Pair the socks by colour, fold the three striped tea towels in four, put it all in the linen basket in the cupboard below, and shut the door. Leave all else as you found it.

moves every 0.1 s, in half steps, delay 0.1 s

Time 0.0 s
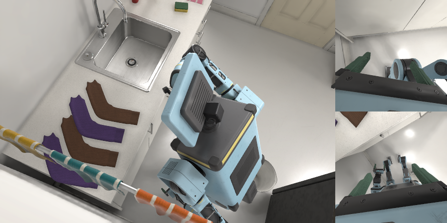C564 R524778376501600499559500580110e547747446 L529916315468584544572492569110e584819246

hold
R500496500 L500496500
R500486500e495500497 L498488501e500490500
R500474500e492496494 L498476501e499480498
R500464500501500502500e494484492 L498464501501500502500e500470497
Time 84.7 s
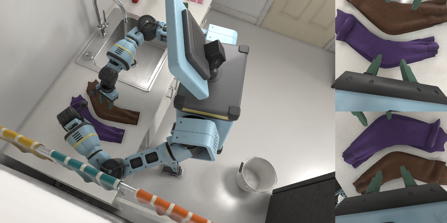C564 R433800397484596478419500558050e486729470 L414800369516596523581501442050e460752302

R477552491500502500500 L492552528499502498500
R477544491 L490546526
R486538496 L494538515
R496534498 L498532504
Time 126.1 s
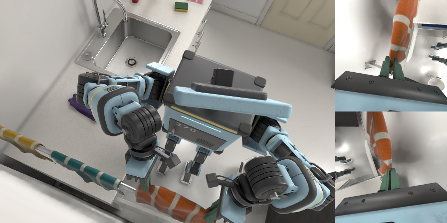C564 R493675273505586449466454418003e448672348 L536674256460586467534547582010e617676275

hold
R500500500
hold
hold
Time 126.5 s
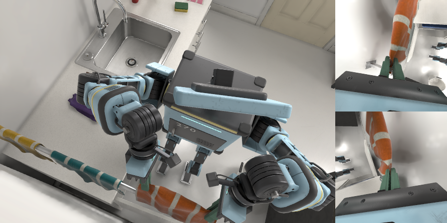C564 R493674273505586449466453418003e448671348 L535674256461586467534547582010e617675275

hold
hold
hold
hold
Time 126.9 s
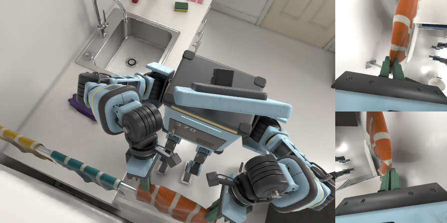C564 R493674273505586449466453418003e448671348 L535674256461586467534547582010e617675276

hold
hold
hold
hold
hold
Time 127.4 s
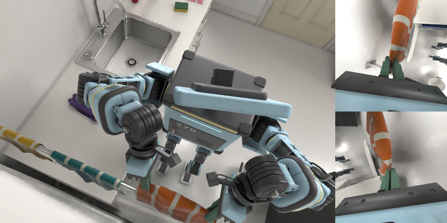C564 R493674273505586449466453418003e448671348 L535674256461586467534547582010e617675275

R501484502496500501500 L500482503496500501500
R501464504491500502500 L501464504493500504500
R505448512488500505500 L503450510488500505500
R506446516487500506500 L507446515487500506500
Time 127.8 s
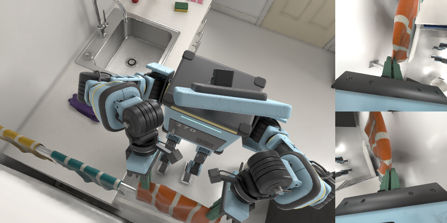C564 R493668274504583445467449421003e450669350 L536667257459583463533551579003e616673278

R509452521487500506500 L509452521487500506500
R510464525488500505500e503482523 L510464525488500505500
R512476534e503482523 L514476533
R516482544502500499500e505486522 L517480543500500500500
